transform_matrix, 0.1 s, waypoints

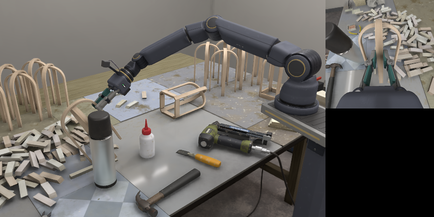R 528 519 226, -15 82 -55, 99 14 -5, 16. Camera -546 820 736, 80 -42 -44, -47 -88 -1
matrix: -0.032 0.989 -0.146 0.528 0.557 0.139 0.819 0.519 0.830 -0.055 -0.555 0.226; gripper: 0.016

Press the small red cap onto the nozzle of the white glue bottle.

matrix: -0.033 0.991 -0.131 0.528 0.548 0.128 0.826 0.512 0.836 -0.045 -0.547 0.226; gripper: 0.000
